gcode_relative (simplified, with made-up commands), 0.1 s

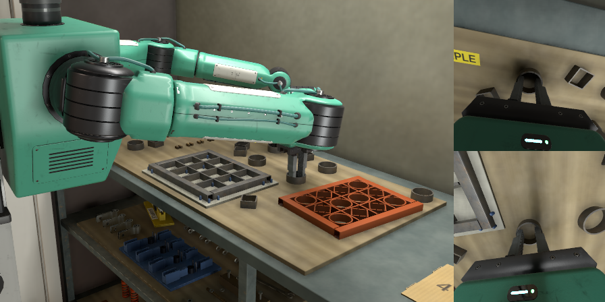R 677 -36 893, -1 0 -100, 99 13 -1, 25. L 778 191 894, 0 0 -100, 13 -99 0, 25. Base. Camera -190 -1064 1422, 50 80 -33, 85 -53 1

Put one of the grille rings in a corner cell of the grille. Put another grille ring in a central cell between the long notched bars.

T1 G91 G1 X-0.1 Y0.4 Z8.0 A0.0 B0.0 C0.0 S28.0
T2 G91 G1 X0.6 Y-0.5 Z8.5 A0.0 B0.0 C0.0 S28.2
